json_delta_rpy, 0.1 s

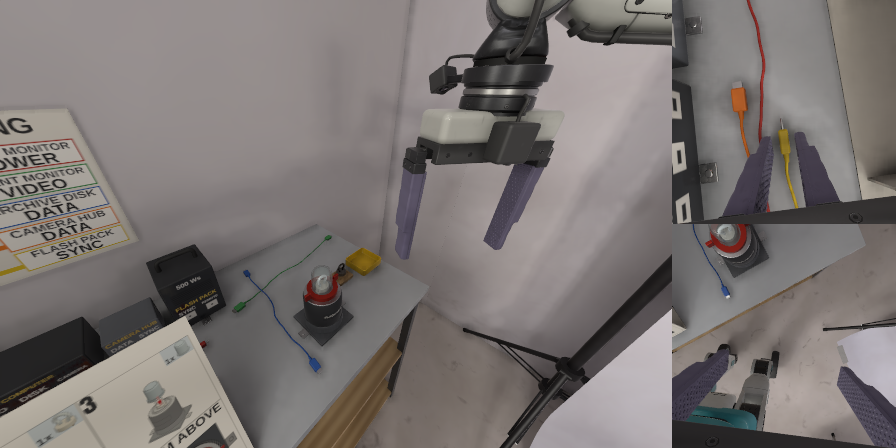R 387 -211 1210, 0 0 -100, 0 -100 0, 128. L 374 501 828, 16 -22 -96, -81 -59 0, 26. Base. Camera 159 -14 1392, 85 -13 -51, -16 -99 0

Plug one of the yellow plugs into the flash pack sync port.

{"left": {"position": {"x": -0.8, "y": 0.3, "z": -2.3}}}
